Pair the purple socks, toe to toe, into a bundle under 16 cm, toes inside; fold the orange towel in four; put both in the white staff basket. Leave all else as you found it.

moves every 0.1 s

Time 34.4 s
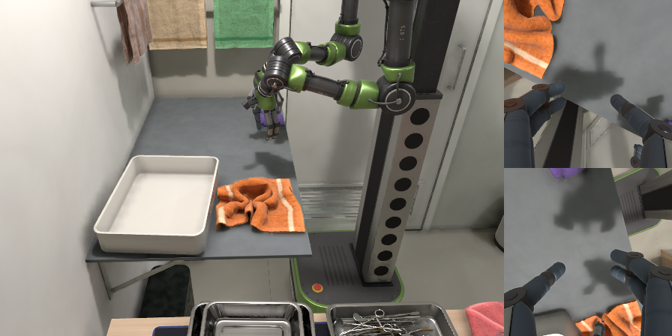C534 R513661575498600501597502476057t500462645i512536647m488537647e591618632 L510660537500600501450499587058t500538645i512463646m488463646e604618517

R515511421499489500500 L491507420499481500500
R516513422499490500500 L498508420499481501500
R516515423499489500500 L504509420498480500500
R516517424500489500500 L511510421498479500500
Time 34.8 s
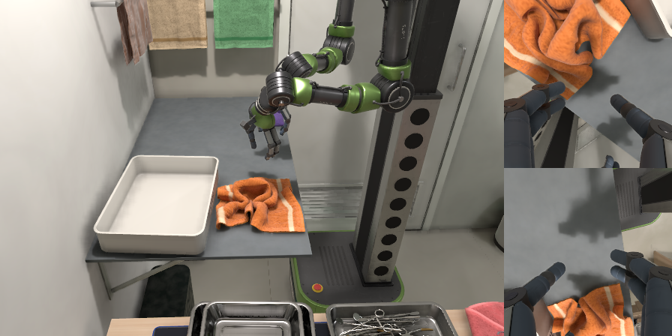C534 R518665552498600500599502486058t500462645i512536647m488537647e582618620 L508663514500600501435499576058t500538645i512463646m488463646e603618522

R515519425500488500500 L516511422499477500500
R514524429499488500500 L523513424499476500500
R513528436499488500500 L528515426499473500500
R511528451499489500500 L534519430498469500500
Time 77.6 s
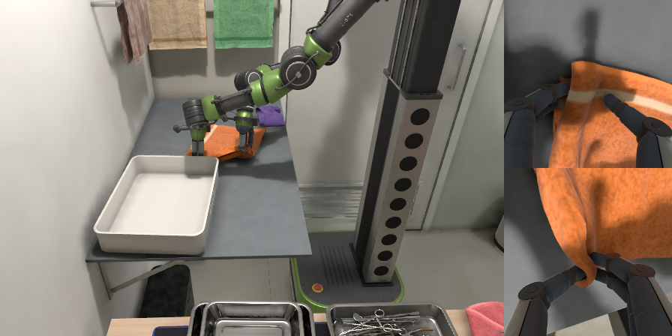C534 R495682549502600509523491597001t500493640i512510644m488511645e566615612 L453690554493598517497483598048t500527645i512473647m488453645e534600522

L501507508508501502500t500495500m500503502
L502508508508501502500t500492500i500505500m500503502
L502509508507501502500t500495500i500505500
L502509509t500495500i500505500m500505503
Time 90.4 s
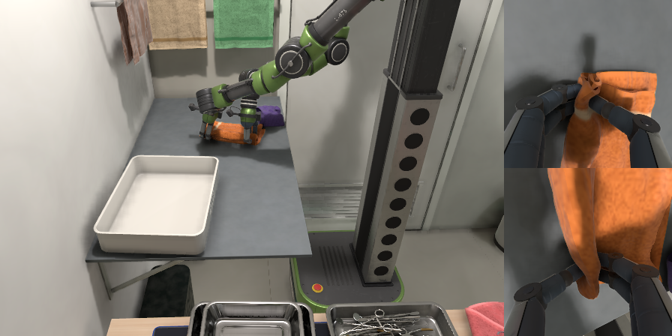C534 R499691580505597522523477595007t500489641i512513644m488513644e576618623 L457691592480594528526478594006t500508639i512486645m488485644e533597537

R504506508 L503504506
hold
Li500521491
R504506506
hold
R504504506 L503502504m500522491
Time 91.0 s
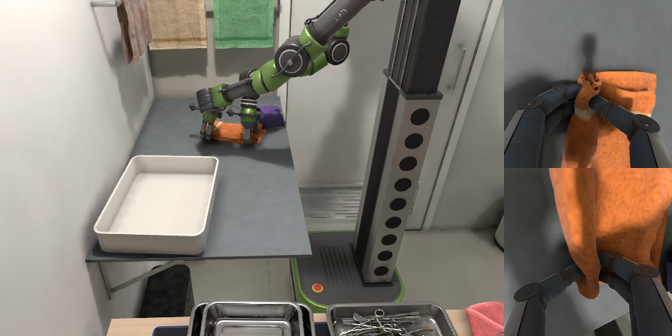C534 R499691580505597522523477595007t500489641i512513644m488513644e576618623 L457691592480594528526478594006t500508640i512486645m488485644e533596537

R504500507 L503498504
R505490509 L504489507
R505480511 L504478509t500481490
R505474511i500480491m500480491 L504471510m500522491
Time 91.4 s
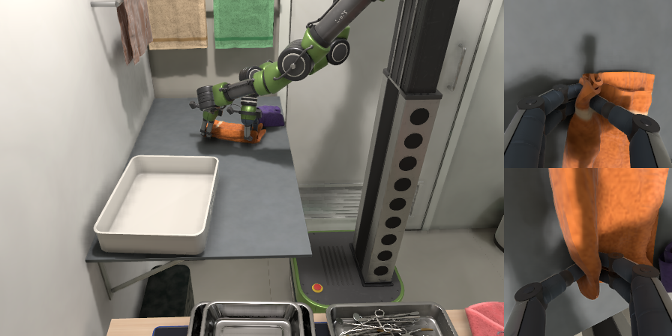C534 R499688582505597522523477594007t500490641i512513644m488514645e578618624 L458688594481594528526478594006t500509640i512487645m488485645e537600537

R505473509m500479491 L504471509i500521490m500522490
R505481505 L504480505
Rt500522488 Lt500480489m500522490
R501497500i500479491 Lt500482491i500519491m500521491
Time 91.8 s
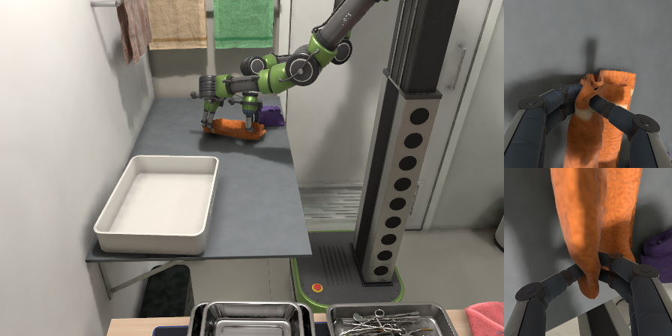C534 R500681585505597522523477595007t500490641i512513645m488514645e580618625 L459681596480594528526478594006t500509640i512487645m488485645e541603536

Lt500487495i500515494m500516494
Rm500478490 Lt500492498i500510496m500512496
Ri500479490 Lt500495499i500508497m500510497
Rt500523488 Lt500494499
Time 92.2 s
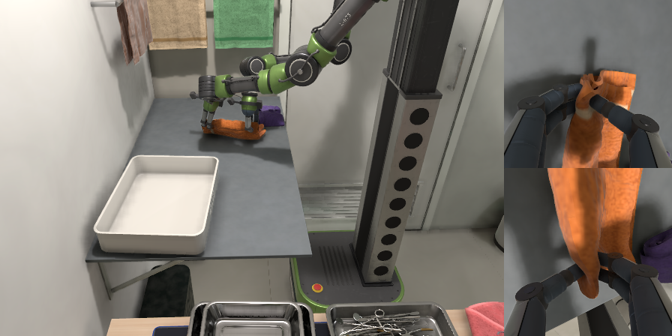C534 R500681585505597523523477594007t500489641i512513645m488513645e580618625 L458681596481594528526478594007t500510641i512486646m488485646e541603536

Li500509496
Lt500493498i500510496m500511496
Lt500492497
R501499499t500523487 L500499499
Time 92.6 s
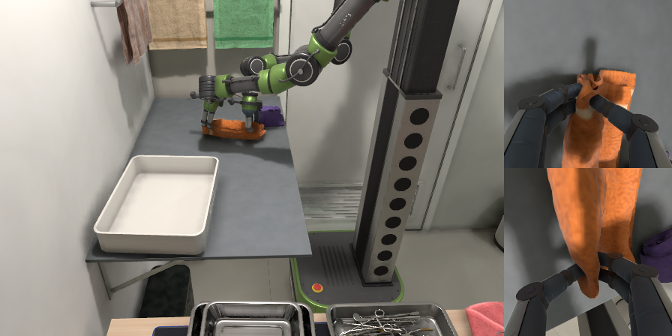C534 R500681585505597523523477594007t500490641i512513645m488514645e580618625 L458681596480594528526477594008t500510642i512486646m488485646e541603536

R501493499499500500500 L500493499499499499500
R501485498497500501500 L499485498497499499500
R499471497494500501500 L498471496493499498500t500491497i500512496m500513495
R498458494491500502500 L497458493490500496500t500488495i500514494m500516494
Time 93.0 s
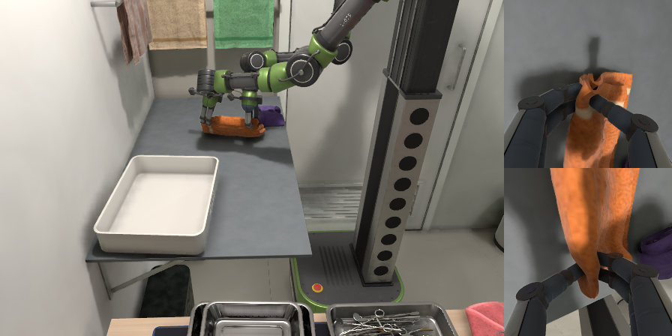C534 R500675584505598518523481595007t500490641i512513645m488514645e581618625 L458675595482595524525481595007t500509642i512486646m488485646e542603536

R496447489490499502500 L494447487488499496500t500485493i500517493m500518493
R494443484489498502500 L491443480488498495500t500482491i500520491m500521491
R490445478490497502500 L488444472489497496500t500480489i500522490m500524489
R487449473491497502500 L484448465491496497500t500477486i500524488m500526487
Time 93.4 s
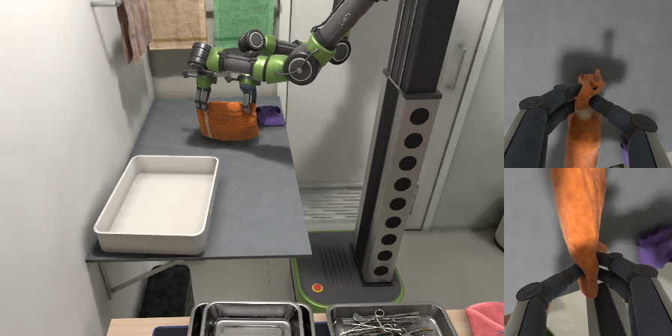C534 R498659580502600508522492597007t500489642i512513645m488513645e579618625 L455659590486598512523491597006t500508642i512487646m488485647e541602536

R483456467493496502500i500479490 L481455458493495498500
R482463462495495501500 L480462452495494499500
R480471459497493501500 L478470447496493500500t500478487
R479478456498492500500 L477477444496492501500
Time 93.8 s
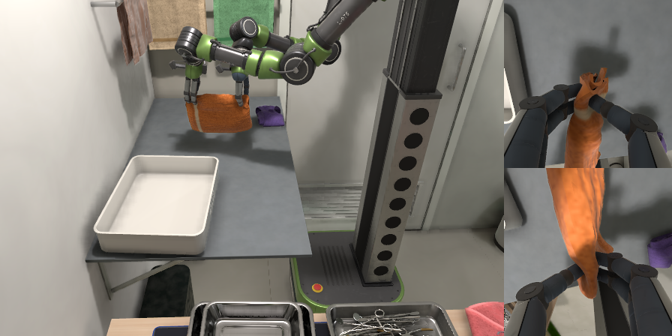C534 R490645566500600501516499599007t500489642i512513645m488513645e569616620 L447645573486599505516498599005t500508641i512487646m488485647e536600532

R478484455499491500500 L476484443497492501500
R478488455499492500500 L476488444497492501500
R480492461499493500500 L479492451497493501500
R484495468499494501500 L484494460497494501500
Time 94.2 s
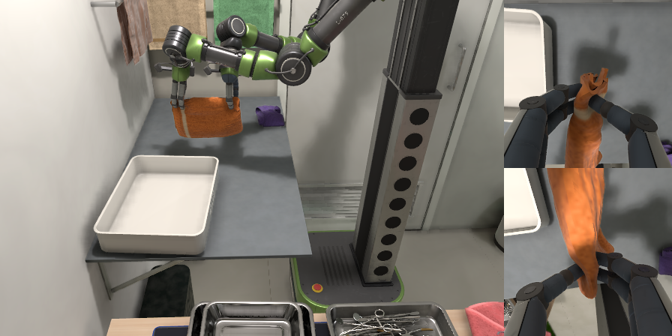C534 R483642551501600501507499600007t500489642i512513645m488513645e557612611 L439641554485599500507501600005t500508641i512487646m488485647e532598526

R491497481 L491497475497496501500
R497498491
hold
L501498501
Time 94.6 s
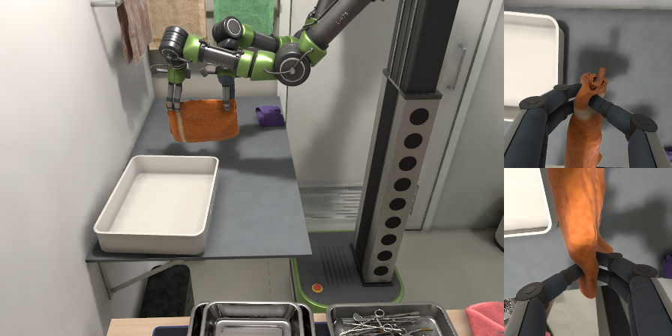C534 R481641547500600500505500600007t500489642i512513645m488513645e553610608 L438641549485599498504503600005t500508641i512487646m488485647e531598524

hold
hold
hold
hold
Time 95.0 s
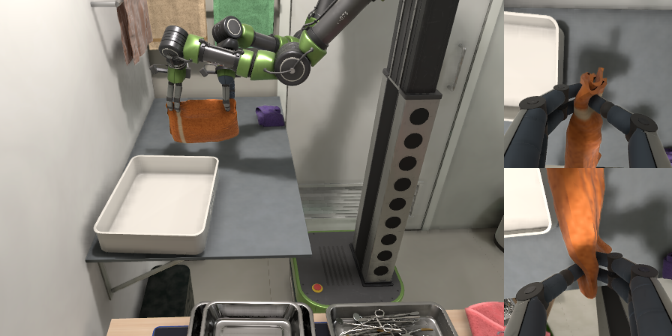C534 R481641548500600500505500600007t500489642i512513645m488513645e553610608 L437641550484599498504503600005t500508641i512487646m488485647e531597524

hold
B503506500
B508518500
B514532500
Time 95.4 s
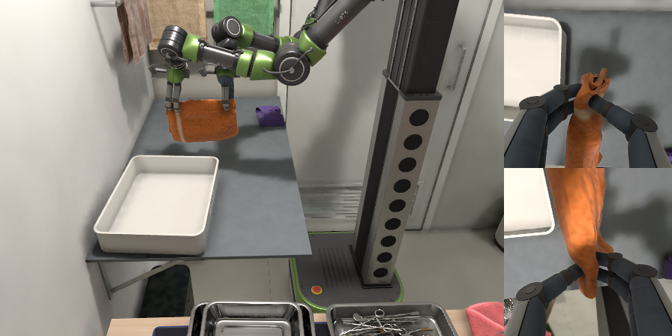C534 R480641545500600499505501600007t500489642i512513645m488513645e552610605 L436640547484599497504504600005t500508641i512487646m488485647e530597521

B518543501
B522551501
B524557501
B526560501
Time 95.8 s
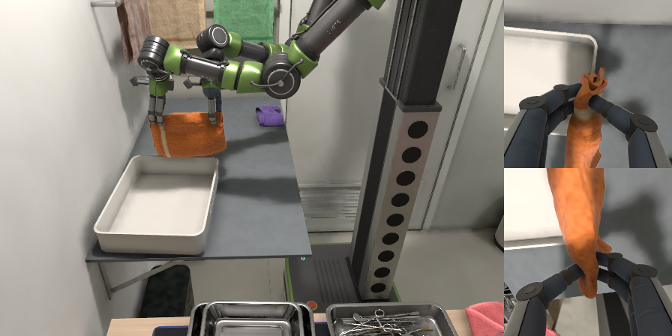C534 R471641524500600500504500600007t500489642i512513645m488513645e544610585 L428641526485599498504503600005t500508641i512487646m488485647e522597501

B525559501
B523555501
B520548501
B516538501
